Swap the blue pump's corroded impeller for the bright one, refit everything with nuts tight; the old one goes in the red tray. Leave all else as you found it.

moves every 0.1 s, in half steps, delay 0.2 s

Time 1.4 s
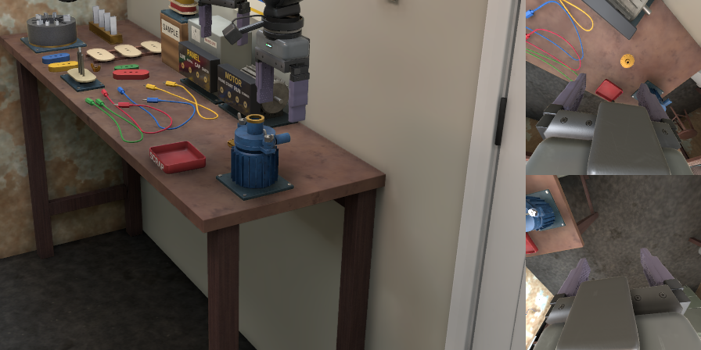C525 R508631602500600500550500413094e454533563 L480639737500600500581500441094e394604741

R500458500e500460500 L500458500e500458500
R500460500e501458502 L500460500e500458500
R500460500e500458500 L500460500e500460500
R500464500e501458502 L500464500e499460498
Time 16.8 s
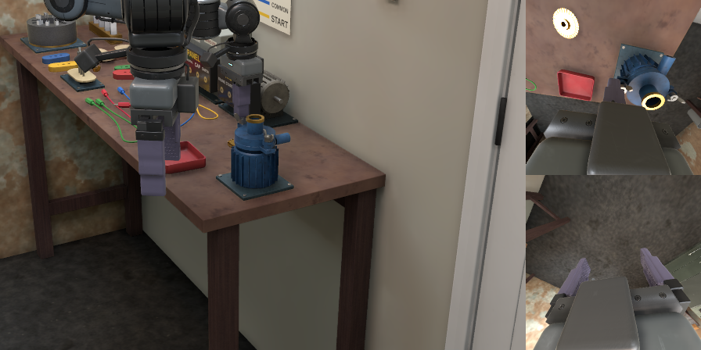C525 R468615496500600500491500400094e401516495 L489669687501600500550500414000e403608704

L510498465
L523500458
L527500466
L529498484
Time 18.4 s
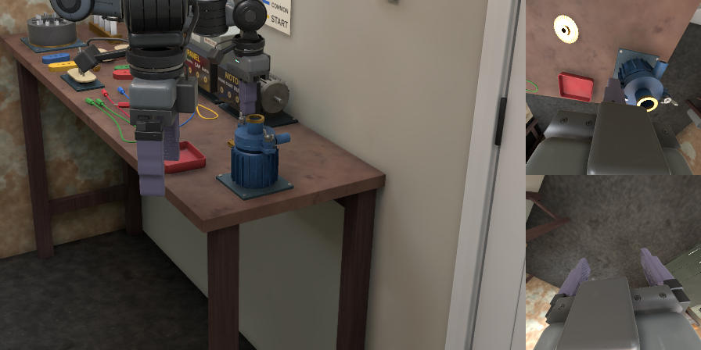C525 R468615496500600500491500400094e401516495 L494666688500600500548500412000e406608704

L494500488500596500500
L495500489500598500500
L497500490500598500500
L497500490500600500500
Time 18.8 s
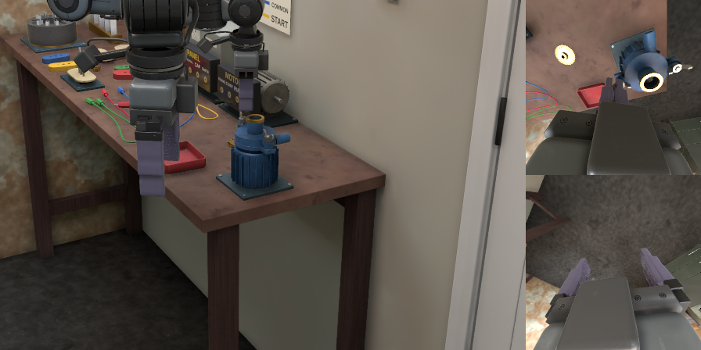C525 R468615496500600500491500400094e401516495 L493665686500600500482500402021e404608703

L495498489500600500500
L495498489500598500500
L495500489502598501500
L497500490502592501500
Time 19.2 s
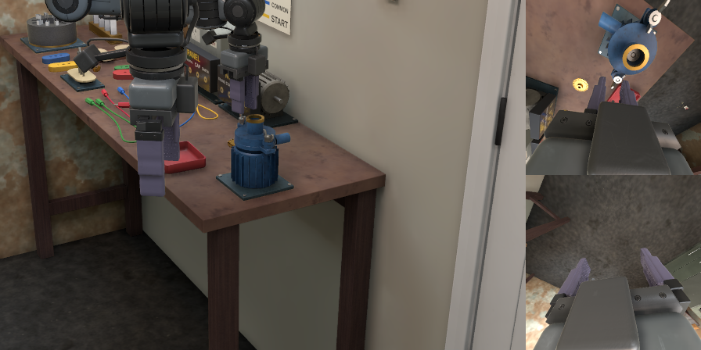C525 R468615496500600500491500400094e401516495 L492664684501600500424500435028e404608701

L497498493499556502500
hold
L500500500500502500500
hold
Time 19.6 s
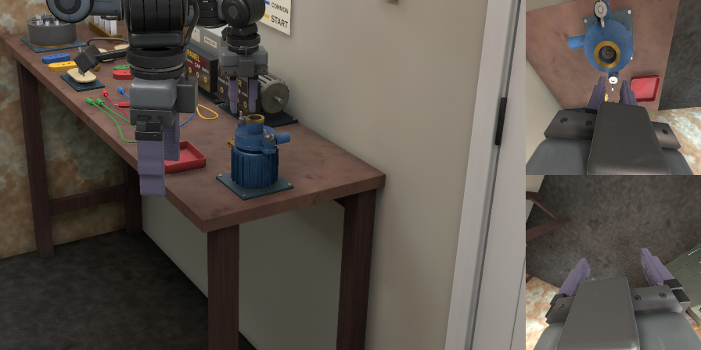C525 R468615496500600500491500400094e401516495 L492664682500600500401500483028e405608699

L500502500500498500500
L500512500500490500500
L500522500500484500500
L500524500500488500500
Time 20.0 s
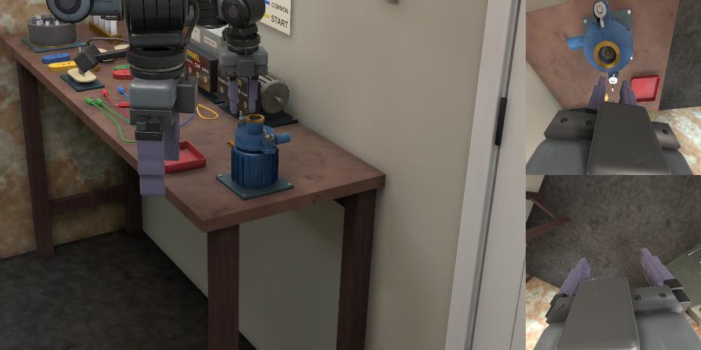C525 R468615496500600500491500400094e401516495 L492665682500600500402500482028e405608699

L500522500500496500472
L500512500
L500504500
hold
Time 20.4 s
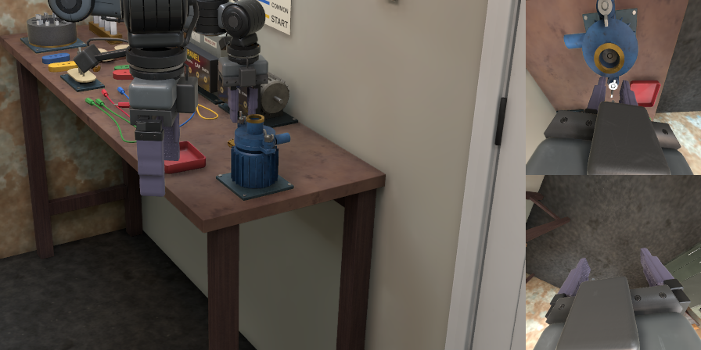C525 R468615496500600500491500400094e401516495 L492670682500600501403500475028e405608701

hold
hold
L500500500500492500500
L500496500500452500500
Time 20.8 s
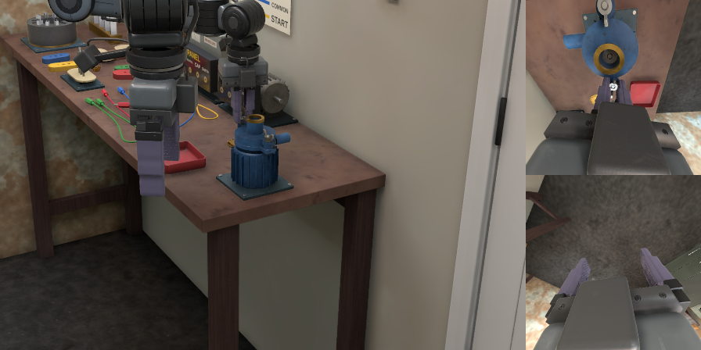C525 R468615496500600500491500400094e401516495 L492670682500600500403500475015e405608702

L500494500500408500500
L500494500500390500500
L500494500500394500500
L500494500501434498500
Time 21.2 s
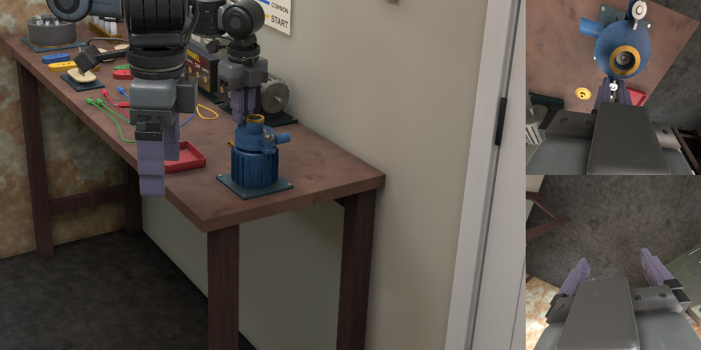C525 R468615496500600500491500400094e401516495 L492670682500600500425500434015e404609702

L500494500500478500500
hold
hold
L500494500501456498500
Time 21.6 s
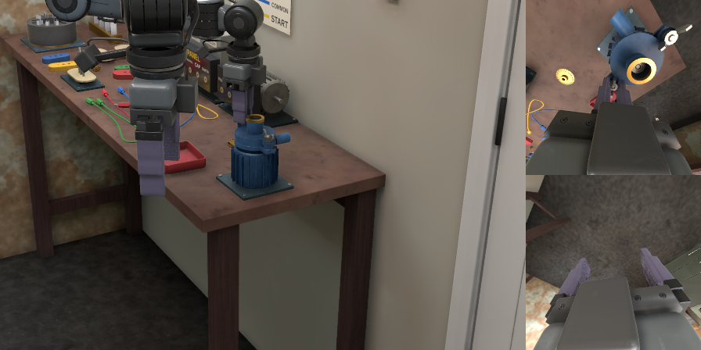C525 R468615496500600500491500400094e401516495 L492670682500600500457500410015e404609702

L500494500501412498500
L500494500500398500500
L500494500500398500500
L500494500501398498500
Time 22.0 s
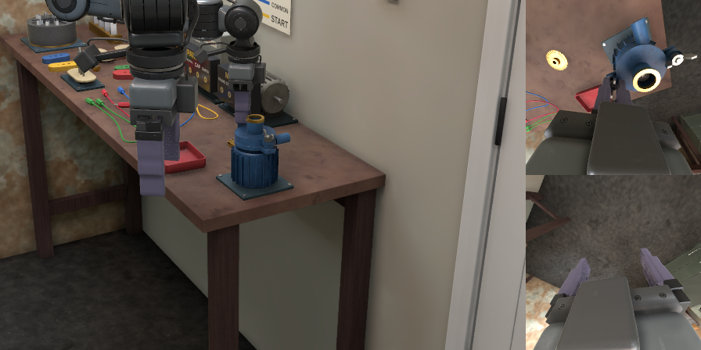C525 R468615496500600500491500400094e401516495 L492670682500600500498500400015e404608703

L500494500501398498500
L500494500500396500500
L500494500500396500500
L500494500500398500500
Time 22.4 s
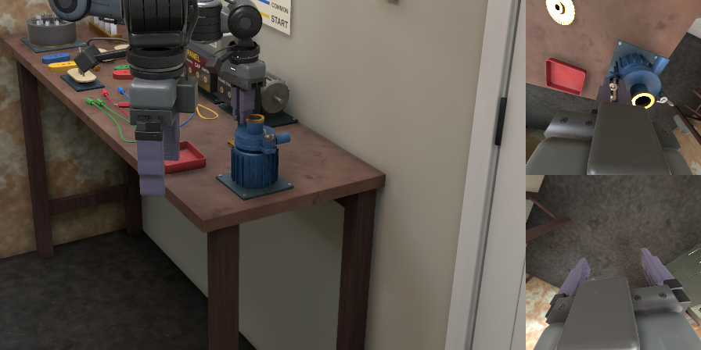C525 R468615496500600500491500400094e401516495 L492670682500600500569500428015e405609703

L500496500500398500500
L500500500500398500500
L500500500502398501500
L503500500502400501500
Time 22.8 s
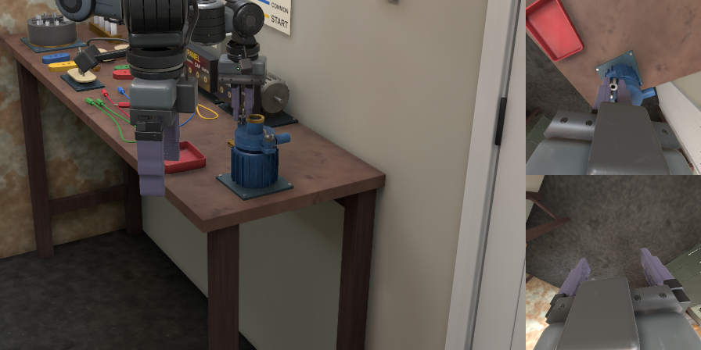C525 R468615496500600500491500400094e401516495 L492669682500600500600500499015e409608703

L502500501500400500500
L500500500500398500500e508500499
L500500500500406500500
L500498500501444498500e500500500
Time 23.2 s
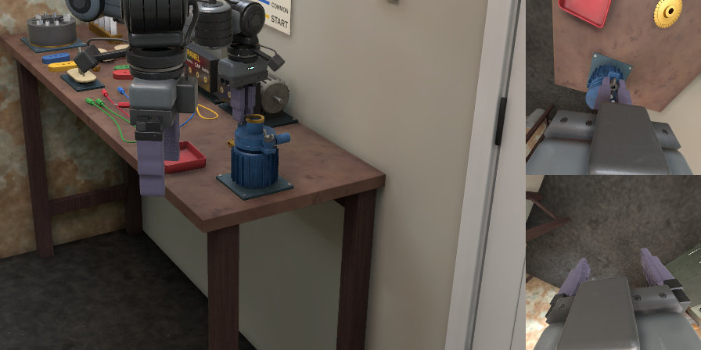C525 R468615496500600500491500400094e401516495 L492669682500600500571500570015e414608701

L501498498500480500500
hold
hold
L500500500
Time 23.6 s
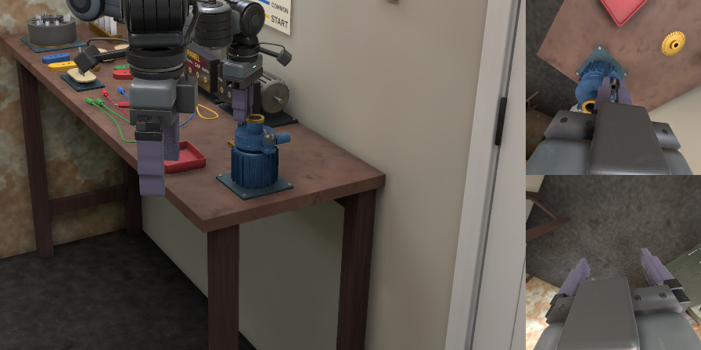C525 R468616496500600500491500400094e401516495 L492669682500600500542500591015e415608702

Le489502505
Le480504508
hold
Le480502503
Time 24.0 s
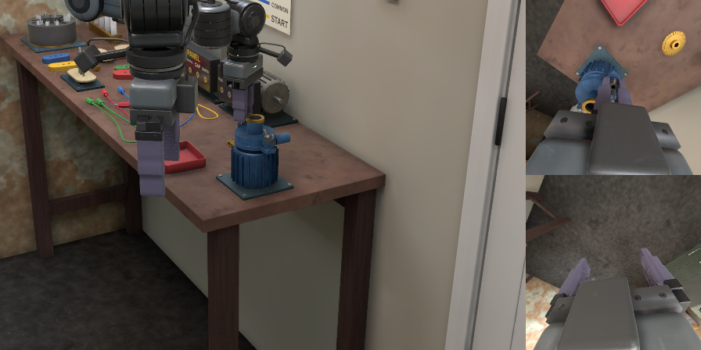C525 R468615496500600500491500400094e401516495 L492669682500600500542500591015e414608702

hold
Le479500502
L500496500
L499482502
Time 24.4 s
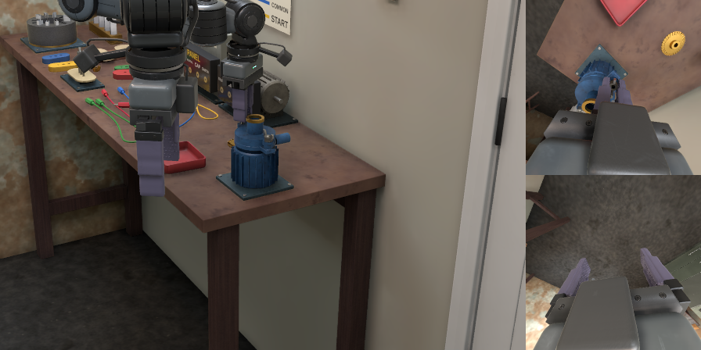C525 R468615496500600500491500400094e401516495 L492669682500600500542500591015e410608703

L498468503
L493464517500504500500e491500530
L488472531500506500500e478500524
L482500539500508500500
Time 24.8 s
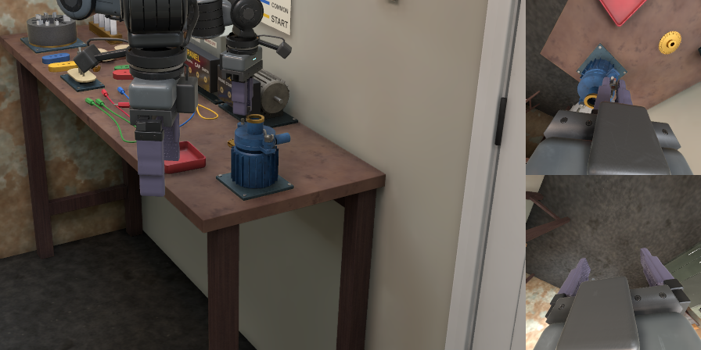C525 R468615496500600500491500400094e401516495 L492664683500600500543500590015e408608706

L482532542500510500500
L482572539500514500500
L485600538500518500500
L484612535500518500500
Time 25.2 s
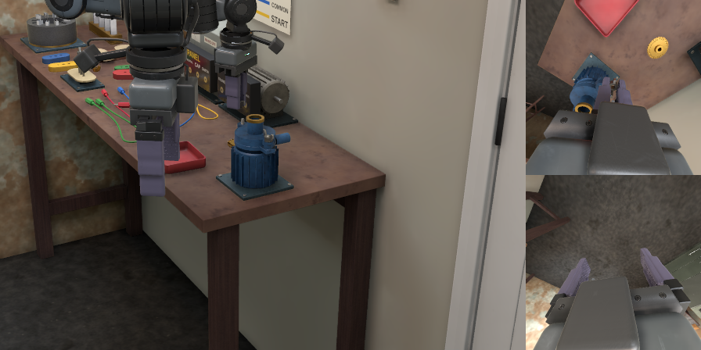C525 R468616496500600500491500400094e401516495 L487670693500600500550500586015e401608704

L486612529501516498500e500498456
L492598519501512498500
L496576509
L500548503
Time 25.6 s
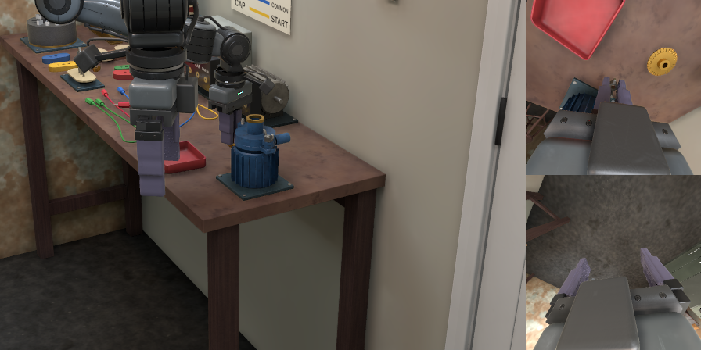C525 R468616496500600500491500400094e401516495 L484694699500600500560500580015e401608694

L500528500
L499512502
L500506500
hold
